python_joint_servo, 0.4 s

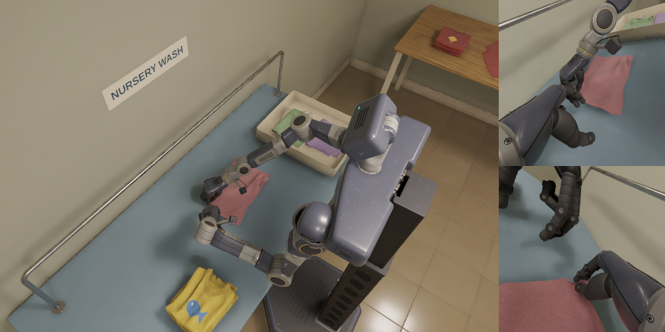R joints 9 64 -107 52 98 -9 -23, 586 87 837, 16 22 -96, 56 78 27, 0, tips 14 39 125, 24 52 126, 6 56 125, -10 42 58, -22 41 52. L joints 25 15 -10 90 -135 88 136, 469 169 893, -10 -27 -96, -76 64 -10, 62, tips 15 -8 124, 24 -85 126, 6 -85 125, -10 -40 66, -21 -39 59. Torso joints 656. Base. Camera -16 730 2218, 32 -52 -79, -83 -55 3
right.servo_j([0.160, 1.109, -1.873, 0.910, 1.711, -0.153, -0.397])
right.gripper.move(0.000)
right.move_thumb(0.014, 0.039, 0.125)
right.move_index(0.024, 0.052, 0.126)
right.move_middle(0.006, 0.056, 0.125)
right.move_ring(-0.010, 0.042, 0.058)
right.move_little(-0.022, 0.041, 0.052)
left.servo_j([0.436, 0.270, -0.181, 1.563, -2.350, 1.537, 2.365])
left.gripper.move(0.062)
left.move_thumb(0.015, -0.008, 0.124)
left.move_index(0.024, -0.085, 0.126)
left.move_middle(0.006, -0.085, 0.125)
left.move_ring(-0.010, -0.040, 0.066)
left.move_little(-0.021, -0.039, 0.059)
torso.move(0.656)
base.move(0.000, 0.000, 0.000)

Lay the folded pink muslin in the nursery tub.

right.servo_j([0.164, 1.118, -1.873, 0.916, 1.708, -0.158, -0.391])
right.gripper.move(0.044)
right.move_thumb(0.016, 0.017, 0.125)
right.move_index(0.023, 0.077, 0.126)
right.move_middle(0.006, 0.076, 0.125)
right.move_ring(-0.010, 0.041, 0.065)
right.move_little(-0.022, 0.040, 0.059)
left.move_little(-0.022, -0.039, 0.059)
